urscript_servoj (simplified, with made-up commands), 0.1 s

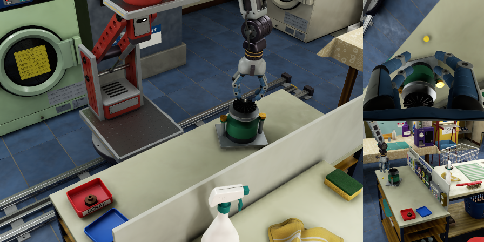R joints -12 59 102 0 19 -35, 711 114 115, 0 0 -100, 67 74 0, 48, tips 19 -33 147, 18 31 147, -18 31 147, -18 -32 147. Torso joints 565. Base. Camera 1548 -766 911, -65 45 -61, 57 82 0
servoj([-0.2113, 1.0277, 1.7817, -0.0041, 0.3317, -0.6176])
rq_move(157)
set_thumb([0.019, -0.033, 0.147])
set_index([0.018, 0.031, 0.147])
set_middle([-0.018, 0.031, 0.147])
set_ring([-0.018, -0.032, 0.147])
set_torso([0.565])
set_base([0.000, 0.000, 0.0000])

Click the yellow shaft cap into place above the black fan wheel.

servoj([-0.2450, 1.1324, 1.7284, -0.0047, 0.2803, -0.5483])
rq_move(196)
set_thumb([0.019, -0.022, 0.147])
set_index([0.018, 0.021, 0.147])
set_middle([-0.018, 0.021, 0.147])
set_ring([-0.018, -0.021, 0.147])
